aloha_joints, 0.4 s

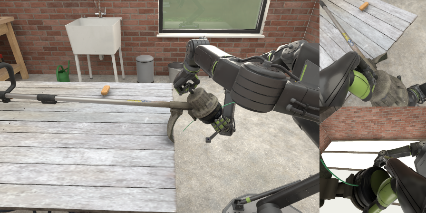R joints 42 51 -111 95 -126 -93 47, 366 -175 117, 66 -2 76, -14 98 15, 96, tips 15 -31 112, 21 126 111, 4 122 115, -13 122 112, -28 114 95. L joints 103 -3 -95 74 -80 63 -120, 439 -192 211, -43 -17 -88, -84 43 33, 0, tips 21 -44 80, 18 -46 124, 6 -43 74, -10 -40 66, -22 -39 60. Torso joints 336. Camera 538 590 620, 3 -85 -52, -100 -4 0
[1.790, -0.057, -1.664, 1.285, -1.402, 1.096, -2.093, 0.00, 0.021, -0.044, 0.080, 0.018, -0.046, 0.124, 0.006, -0.043, 0.074, -0.010, -0.040, 0.066, -0.022, -0.039, 0.060, 0.735, 0.888, -1.935, 1.663, -2.203, -1.622, 0.826, 1.00, 0.015, -0.031, 0.112, 0.021, 0.126, 0.111, 0.004, 0.122, 0.115, -0.013, 0.122, 0.112, -0.028, 0.114, 0.095, 0.336]

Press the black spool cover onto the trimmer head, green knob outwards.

[1.789, -0.059, -1.665, 1.289, -1.402, 1.096, -2.091, 0.00, 0.022, -0.045, 0.080, 0.018, -0.047, 0.124, 0.006, -0.043, 0.074, -0.010, -0.040, 0.067, -0.022, -0.039, 0.060, 0.686, 0.862, -1.944, 1.620, -2.228, -1.663, 0.806, 1.00, 0.015, -0.030, 0.112, 0.021, 0.123, 0.113, 0.004, 0.123, 0.115, -0.013, 0.123, 0.111, -0.029, 0.118, 0.091, 0.336]
